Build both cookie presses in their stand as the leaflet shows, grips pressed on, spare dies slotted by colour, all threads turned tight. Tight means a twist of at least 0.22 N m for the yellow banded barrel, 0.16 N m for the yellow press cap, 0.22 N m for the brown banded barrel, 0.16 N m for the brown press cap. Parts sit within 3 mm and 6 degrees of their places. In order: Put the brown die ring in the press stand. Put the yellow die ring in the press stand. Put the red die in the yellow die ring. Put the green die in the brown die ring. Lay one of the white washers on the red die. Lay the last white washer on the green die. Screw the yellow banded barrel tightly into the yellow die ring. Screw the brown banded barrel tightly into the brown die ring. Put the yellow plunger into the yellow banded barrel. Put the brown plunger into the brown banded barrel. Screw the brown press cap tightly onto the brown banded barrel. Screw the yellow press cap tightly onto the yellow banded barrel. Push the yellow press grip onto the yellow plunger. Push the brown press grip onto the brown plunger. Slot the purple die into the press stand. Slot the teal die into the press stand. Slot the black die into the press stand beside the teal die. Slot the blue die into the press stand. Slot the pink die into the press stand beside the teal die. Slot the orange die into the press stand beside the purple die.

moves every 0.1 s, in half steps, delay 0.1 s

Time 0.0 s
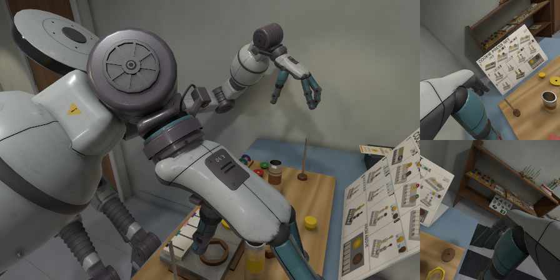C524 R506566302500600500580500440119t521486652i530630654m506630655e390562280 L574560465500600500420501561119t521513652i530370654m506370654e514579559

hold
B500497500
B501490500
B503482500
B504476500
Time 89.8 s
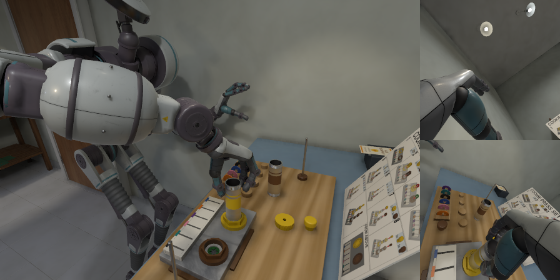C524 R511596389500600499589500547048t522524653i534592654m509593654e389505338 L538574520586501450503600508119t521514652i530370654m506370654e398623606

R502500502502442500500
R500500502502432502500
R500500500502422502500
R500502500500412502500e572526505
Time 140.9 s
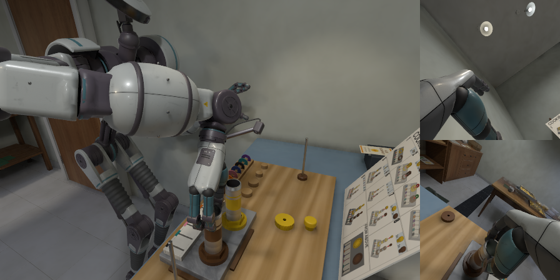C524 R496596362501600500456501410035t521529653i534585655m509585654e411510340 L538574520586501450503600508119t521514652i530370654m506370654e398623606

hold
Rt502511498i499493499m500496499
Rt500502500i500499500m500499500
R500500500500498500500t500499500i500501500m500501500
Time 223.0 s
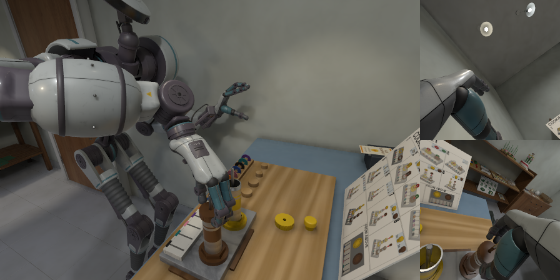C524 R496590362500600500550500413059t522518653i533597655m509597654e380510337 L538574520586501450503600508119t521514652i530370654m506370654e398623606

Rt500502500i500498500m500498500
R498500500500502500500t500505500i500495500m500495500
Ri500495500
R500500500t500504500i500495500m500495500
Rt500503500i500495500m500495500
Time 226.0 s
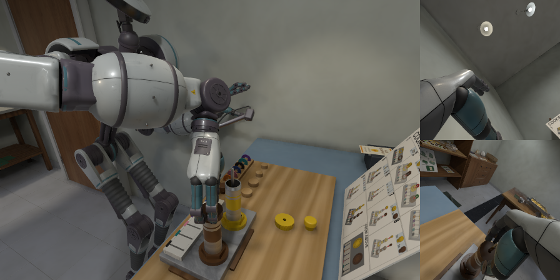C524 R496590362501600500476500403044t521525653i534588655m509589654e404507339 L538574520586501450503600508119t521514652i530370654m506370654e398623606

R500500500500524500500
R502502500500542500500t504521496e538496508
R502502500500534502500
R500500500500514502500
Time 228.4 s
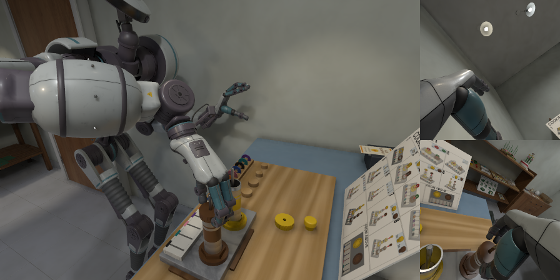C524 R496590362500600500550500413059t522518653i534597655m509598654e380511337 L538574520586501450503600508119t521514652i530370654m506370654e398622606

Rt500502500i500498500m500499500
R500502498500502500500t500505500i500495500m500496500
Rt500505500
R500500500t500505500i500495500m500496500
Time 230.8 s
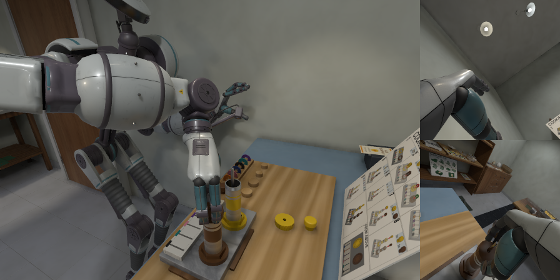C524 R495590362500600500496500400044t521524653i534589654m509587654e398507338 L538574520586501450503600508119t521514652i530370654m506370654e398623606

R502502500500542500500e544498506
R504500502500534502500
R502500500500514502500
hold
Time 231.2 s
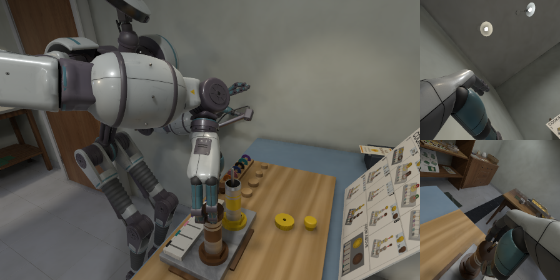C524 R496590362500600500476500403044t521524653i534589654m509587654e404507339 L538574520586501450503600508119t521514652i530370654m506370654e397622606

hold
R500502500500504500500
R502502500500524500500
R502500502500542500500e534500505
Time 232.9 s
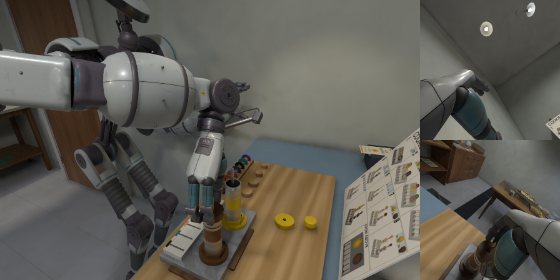C524 R496590362499600500466500406051t521520653i534592655m509591654e407508339 L538574520586501450503600508119t521514652i530370654m506370654e397622606

R498498500500408498500t501500500i500502500m500503500e400502490
R498500500502408500500t500501500
R500500500502414500500i500499500
R500500498500444498500
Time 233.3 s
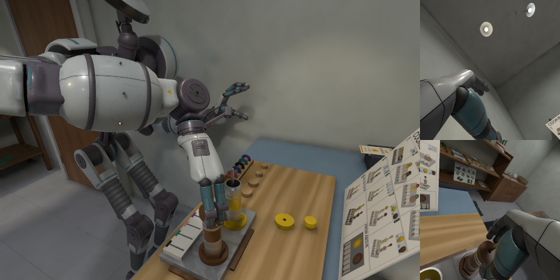C524 R495590362499600500527500404060t521518653i534598655m509598654e390508337 L538574520586501450503600508119t521514652i530370654m506370654e398623606

hold
hold
R502500502502500498500
hold
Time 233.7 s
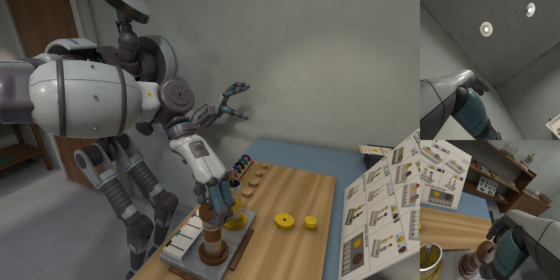C524 R495590362499600499550500413059t521518653i534597655m509598654e380511337 L538574520586501450503600508119t521514652i530370654m506370654e398623606

hold
R498500498500502500500t500502500i500498500m500499500
Rt500505500i500495500m500496500
R502500500500502500500
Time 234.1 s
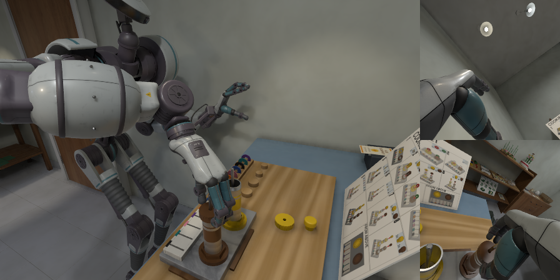C524 R495590362500600500549500413058t521519653i534597655m509597654e380511337 L538574520586501450503600508119t521514652i530370654m506370654e398623606

Rt500504500i500495500m500496500
R500500500t500504500i500495500m500496500
Rt500499500i500495500m500496500
Ri499500500m500496501
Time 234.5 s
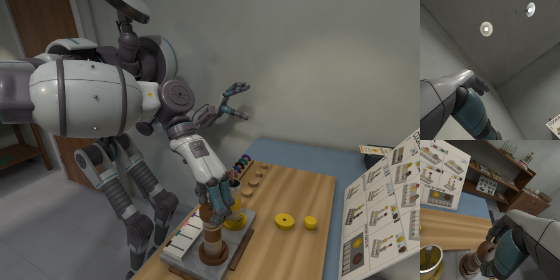C524 R496590362500600500549500413049t521523653i534591655m509592654e380511337 L538574520586501450503600508119t521514652i530370654m506370654e398623606

R500500500500502500500i500501500m500496501
R500500500500516500500m500495500e520486501
R500502500500530500500t501508499i500495499m500497499
R502502502500544500500t502517498i499491499m499495498
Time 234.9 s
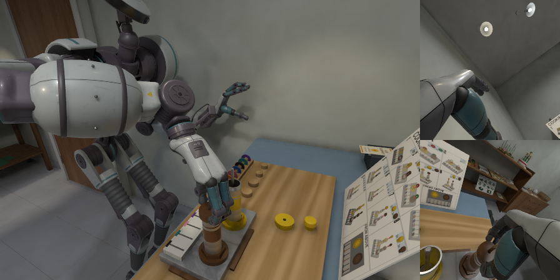C524 R495590362500600500545500411049t521521653i534591655m509588655e382510337 L538574520586501450503600508119t521514652i530370654m506370654e398623606

R500502502500548500500t502523496i499489498m499492497
R500500500498534502500
R500502500t502522496i499487498m500489497
hold
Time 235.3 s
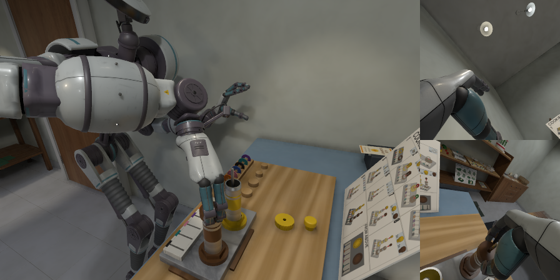C524 R495590362501600500518500402043t521525653i534589655m509588654e391509337 L538574520586501450503600508119t521514652i530370654m506370654e398623606

hold
R500502500502524500500e528494503
R500502500502544500500
R502502500500536500500
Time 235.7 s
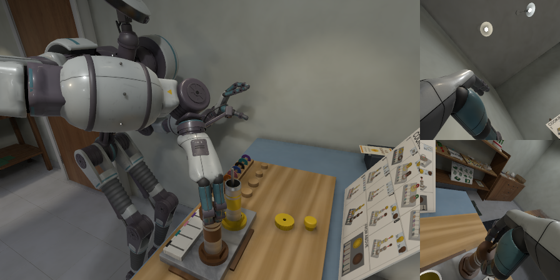C524 R495590362500600500512500401043t521524653i534588655m509587654e393508338 L538573520586501450504600508119t521514652i530370654m506370654e398623606

R502502500
hold
hold
R500502500502524500500e522496503
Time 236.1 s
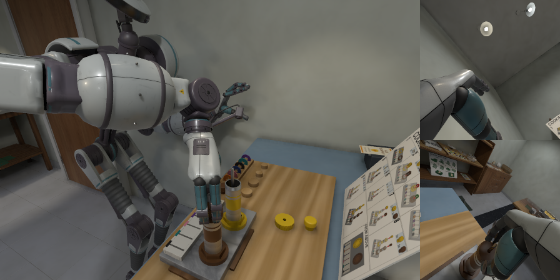C524 R495590362500600499496499400043t520524653i534588655m509587654e399508338 L538574520586501450503600508119t521514652i530370654m506370654e398623606

R502502500502542500500
R504502500500534500500
R502502500500514502500
hold
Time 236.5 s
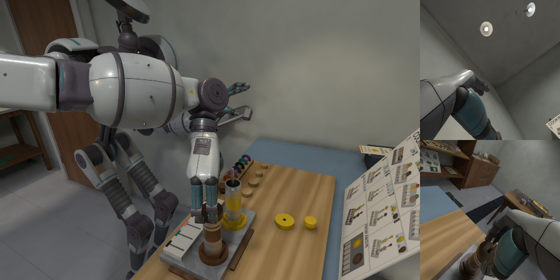C524 R496590362500600500477500403043t520524653i534588655m509587654e404508339 L538574520586501450503600508119t521514652i530370654m506370654e398623606

hold
R500502500500524500500
R502502500500544500500e536502505
R504502500500536500500
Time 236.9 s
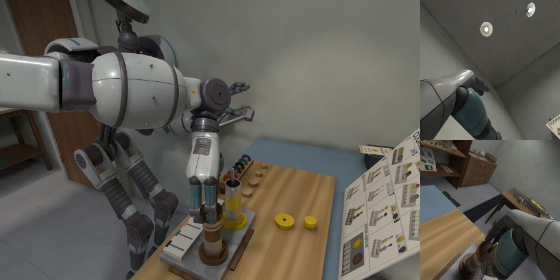C524 R495590362500600500471500404043t520524653i534588655m509587654e406508339 L538574520586501450504600508119t521514652i530370654m506370654e398623606

R502502500
hold
hold
Rt503521496m500491497
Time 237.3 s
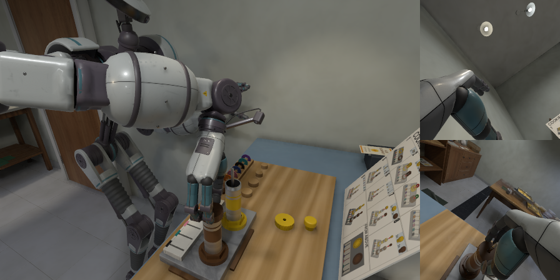C524 R495590362500600499456499410043t520524653i534588655m509587654e410508340 L538574520586501450503600508119t521514652i530370654m506370654e398623606

Rt501510499i499494499m500496499
R500500500502498500500t500499500i500501500m500500501
Rm500501500
Ri500501500
Rt500500499i500501500m500501500
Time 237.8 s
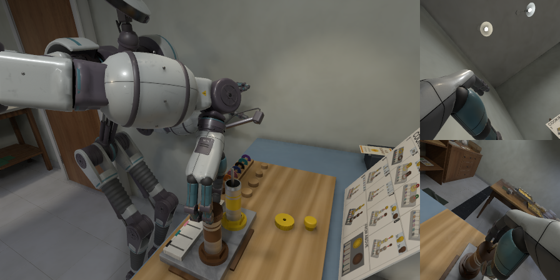C524 R495590362500600500457500410046t520522653i534589655m509588655e409508340 L538574520586501450503600508119t521514652i530370654m506370654e398623606

R502502500500494500500t500499500i500502500m500502500
R502502498500464500500t500495500i500506500m500506500
R500502498500432500500t501494500i500509499m500510499e436494489
R498498498502414498500t501497500i500506499
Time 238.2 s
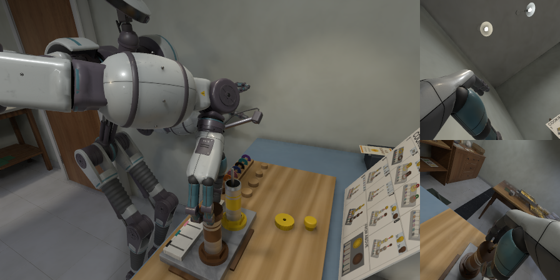C524 R496590362499600500466500406051t520521653i534592655m509591655e407508339 L538574520586501450503600508119t521514652i530370654m506370654e398623606

R498496500502410498500t501500500i500502500m500504500e400502490
R500496500500408498500m500500501
R500500500500414498500
R498502500500444498500
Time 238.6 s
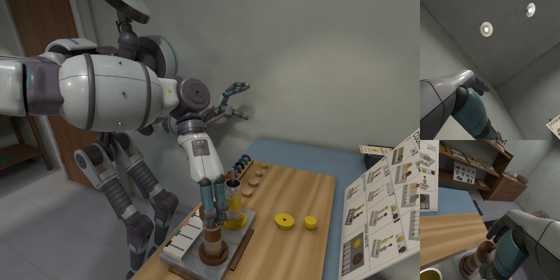C524 R496590362499600500527500404060t521518653i534598655m509599654e389508337 L538573520586501450504600508119t521514652i530370654m506370654e398623606

Rm500499500
hold
hold
hold
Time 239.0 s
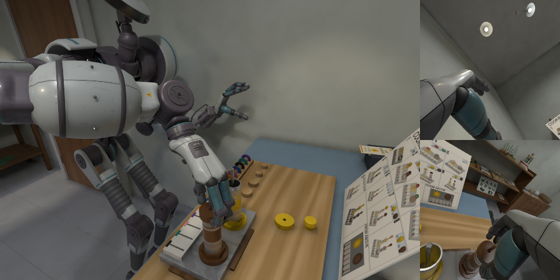C524 R495590362500600500550500413059t521518653i534598655m509598655e380511337 L538574520586501450503600508119t521514652i530370654m506370654e398623606

Rt500502500i499498500m500498500
Rt500505500i499494500m500494500
R500500500500502500500
Rt500505500i500494500m500494500
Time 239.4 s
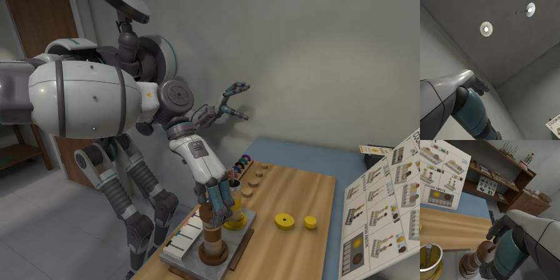C524 R495590362500600500549500413055t521520653i533595655m509595655e380511337 L538574520586501450503600508119t521514652i530370654m506370654e398623606

R502500500t500504500i500494500m500494500
Rt500499500i500494500m500494500
Rt500504499i500498499m500498499
R500500500500502500500t501514498i500496499m500496498e502492500
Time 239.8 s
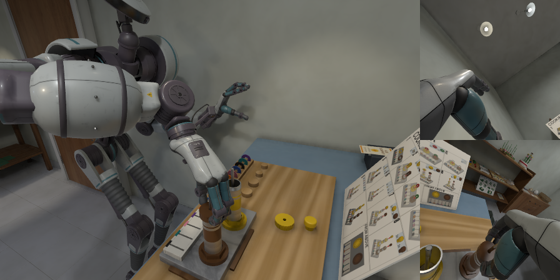C524 R496590362500600500548500413047t521522653i533589655m509589655e380511337 L538574520586501450503600508119t521514652i530370654m506370654e398623606

R500500500500514500500t502523496i499493498m500493497e518490501
R500500500500530500500t502522496i499490498m500491497
R500502500500544500500t502522496i499488498m499489497
R500500500500548500500e562488505
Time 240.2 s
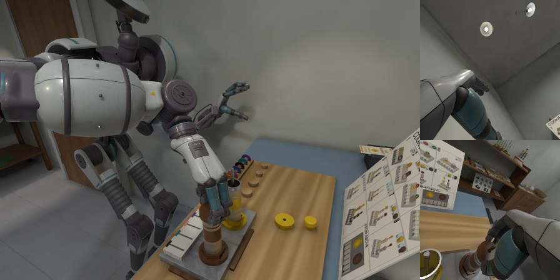C524 R495590362500600500540500408044t521525653i534589655m509589654e384510337 L538574520586501450503600508119t521514652i530370654m506370654e398623606

R502500500498534500500
hold
hold
hold
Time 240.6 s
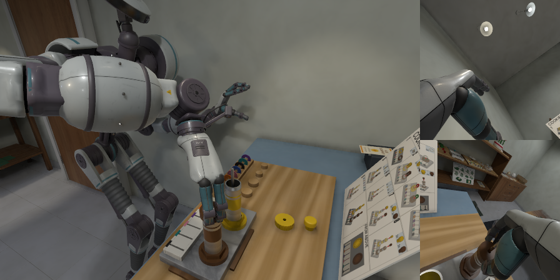C524 R496590362501600500517500402043t520525653i534588655m508588654e392508338 L538574520586501450503600508119t521514652i530370654m506370654e398623606

R500500500500524500500
R500500500500544500500t505522495m500490497
R502502500500536502500
hold
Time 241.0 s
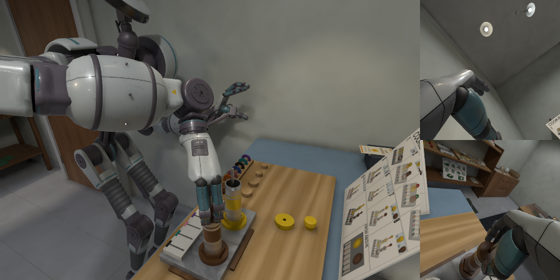C524 R495590362501600500503500400043t519525653i534588655m508588654e396508338 L538574520586501450503600508119t521514652i530370654m506370654e397623606

hold
hold
R500500500500524500500e528494505
R500500500500544500500
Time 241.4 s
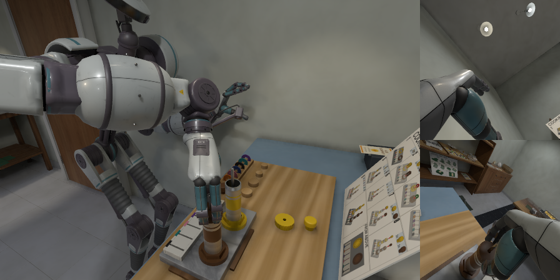C524 R495590362500600500497500400043t520525653i535588655m509588654e398508338 L538574520586501450503600508119t521514652i530370654m506370654e398623606

R502500500500536500500t506522496i497488497
R502500500500516500500
hold
Rt509522495
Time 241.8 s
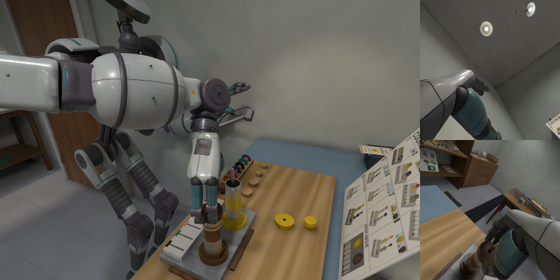C524 R496590362500600500477500403043t518525653i534588655m509588654e404508339 L538574520586501450503600508119t521514652i530370654m506370654e398623606

R500500500500504500500
R500500500500518500500
R500500500500530500500e526496505
R500500500500524500500
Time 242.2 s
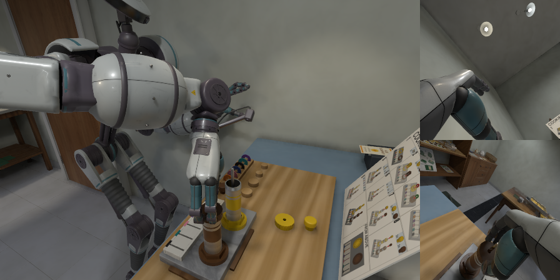C524 R495590362500600500472500404043t520525653i534588655m509588654e405508339 L538574520586501450503600508119t521514652i530370654m506370654e398623606

hold
R500500500
Rt511522495
hold
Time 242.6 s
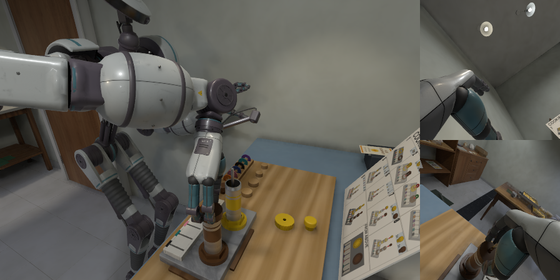C524 R495590362500600500464500407042t518525653i534588655m509588654e408507340 L538574520586501450503600508119t521514652i530370654m506370654e398623606

hold
hold
R502500500
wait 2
Rt506511499i499494499m500495499
R500500500502502500500t499500500i500499500m500499500
Rt500499500i500501500m500501500
hold
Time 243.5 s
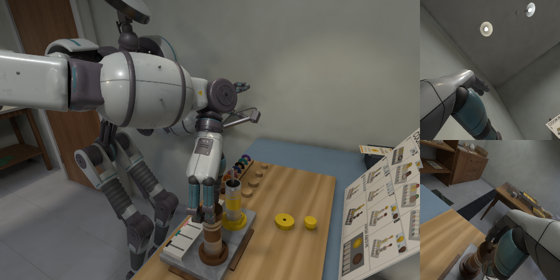C524 R495590362500600500464500407045t517523653i534588655m509589655e408507340 L538574520586501450503600508119t521514652i530370654m506370654e398623606

Rt501500500i500501500m500501500
Rt501499500i500501500m500501500
R500500500500500500500t502496500i500506500m500505500
Rt503493500i499509500m500509500
Rt503496500m500507500
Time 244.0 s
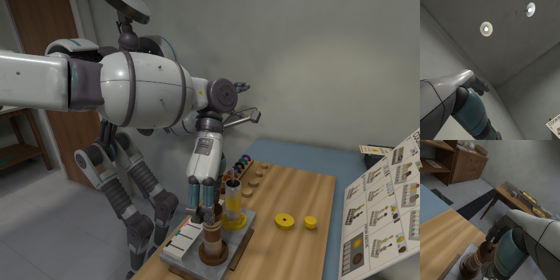C524 R495590362500600500464500407052t519521653i534593655m509593655e408507340 L538574520586501450503600508119t521514652i530370654m506370654e398623606

Rt502499500i500503500m500503500
R502490500t501500500m500501500
R504468502500496500500t501497500i500503500m500504500
R522452511500490500500t500496501i500504500
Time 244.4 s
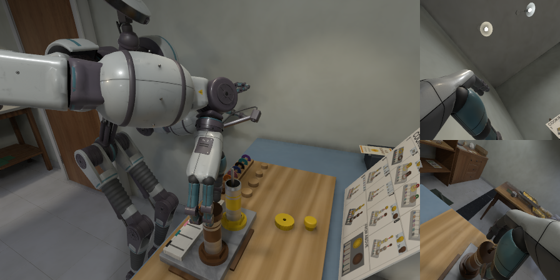C524 R496589362500600500464500407060t521518653i534598655m509598655e408507340 L538574520586501450503600508119t521514652i530370654m506370654e398623606

R551454528500480500500t500496500
R578468543500474500500t500498500e567474521
R596486552500470500500e581478525
R598500552500472500500e583484527
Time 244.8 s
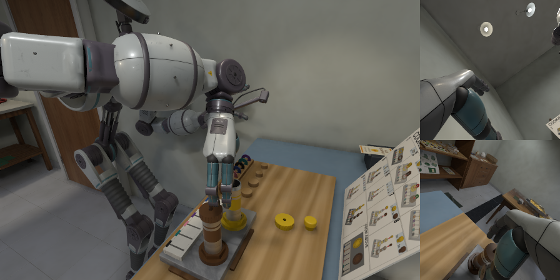C524 R507580368500600500478500403068t521514653i534602655m509602655e414503342 L538573520586501450504600508119t521514652i530370654m506370654e398623606

R584510545500476500500
R574512541500478498500
R572518541500478498500
R578528543500476498500e563506527
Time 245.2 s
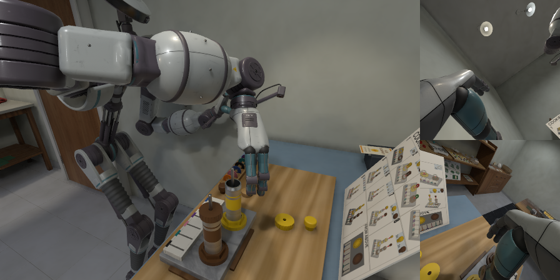C524 R524582378499600500495500400068t521514653i534602655m509602655e430502347 L538574520586501450503600508119t521514652i530370654m506370654e397623606

R584540545500472498500e565512529
R582558545500470498500e565526529
R572578539500470498500e557538524 Le500498502
R557596530500470498500e543544518
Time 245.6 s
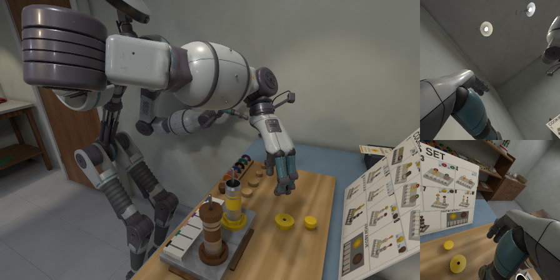C524 R541591387499600500514500401068t521514653i534602655m509602655e444504353 L538574520586501450503600508119t521514652i530370654m506370654e398623606

R537606520500470498500e528550509
R520602511500474498500e512550500
R506586504500482498500e506546498
R502552500
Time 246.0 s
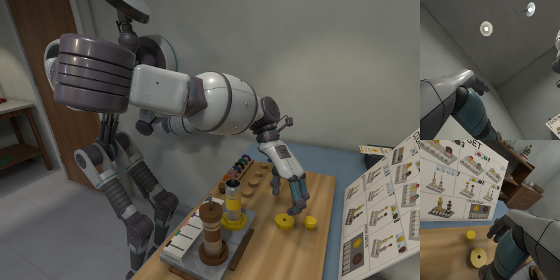C524 R548612391499600500533500406068t521514653i534602655m509602655e451514356 L538574520586501450503600508119t521514652i530370654m506370654e397623606

R498526500502496498500
R498506498
hold
hold
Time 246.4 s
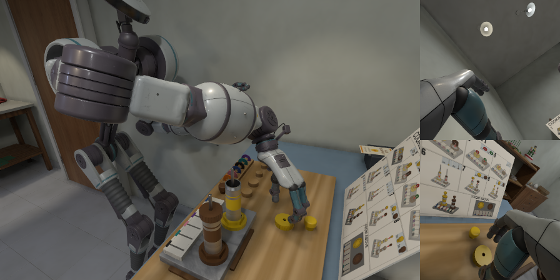C524 R548616390500600500536500407068t521514653i534602655m509602655e451518356 L538574520586501450503600508119t521514652i530370654m506370654e398623606

hold
R500520496
R500540492
R500550492e512524506
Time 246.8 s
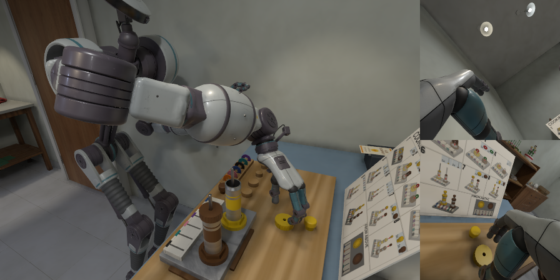C524 R548619390500600500536500407068t521514653i534602655m509602655e451519356 L538574520586501450503600508119t521514652i530370654m506370654e398623606

R502542496t500502500i500498500m500498500
R502526500t500506500i500495500m500495500
R498514500m500495500
Rt500505500i500495500m500495500
